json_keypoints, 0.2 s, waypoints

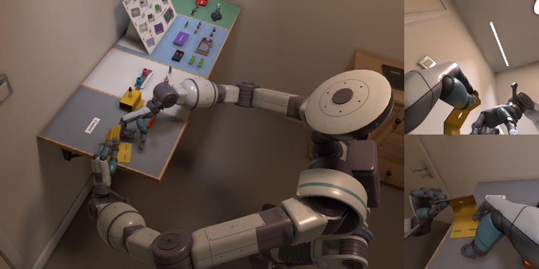R 827 61 27, -18 66 -73, 98 15 -11, 53, tips 22 8 154, 21 108 155, 8 54 93. L 849 144 113, 11 -99 12, -39 -16 -91, 0, tips 23 -49 153, 25 -66 154, 9 -56 78. Base. Camera 402 851 1222, 11 -63 -77, -93 -34 15
{"right": {"points": [848.5, -18.1, 114.0, 790.9, 55.9, 30.7, 862.4, 67.0, 22.9], "thumb": [21.9, 7.9, 153.6], "index": [21.5, 108.0, 154.8], "middle": [8.5, 54.3, 93.3]}, "left": {"points": [835.9, 262.5, 98.9, 845.4, 142.6, 104.4, 853.3, 145.7, 122.5], "thumb": [23.1, -49.1, 152.8], "index": [24.8, -66.5, 154.4], "middle": [8.6, -55.7, 78.5]}, "base": [0.0, 0.0, 0.000]}

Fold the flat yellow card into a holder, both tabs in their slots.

{"right": {"points": [851.8, -16.2, 103.2, 791.4, 56.4, 20.4, 863.9, 67.2, 10.0], "thumb": [21.9, 8.1, 153.6], "index": [17.4, 111.9, 154.0], "middle": [8.5, 54.2, 93.1]}, "left": {"points": [819.2, 255.8, 101.0, 830.3, 136.3, 90.7, 830.4, 136.3, 110.7], "thumb": [24.0, -78.1, 139.8], "index": [30.0, -39.1, 140.7], "middle": [8.6, -55.7, 78.3]}, "base": [0.3, -0.2, 0.000]}
